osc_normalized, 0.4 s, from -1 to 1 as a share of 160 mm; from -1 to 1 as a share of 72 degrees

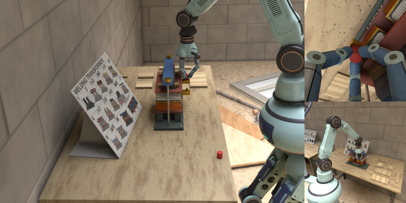R 354 -212 154, 1 -1 -100, 98 -18 1, 13, tips 0 -13 146, 13 7 145, -13 7 145. Base. Camera 655 1386 802, -8 -90 -43, -99 11 -4

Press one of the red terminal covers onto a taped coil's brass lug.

[0.000, -0.003, 0.055, 0.000, 0.000, 0.000, 1.00, 0.000, -0.010, 0.007, 0.018, 0.006, 0.015, -0.015, 0.006, 0.018, 0.000, 0.000, 0.000]
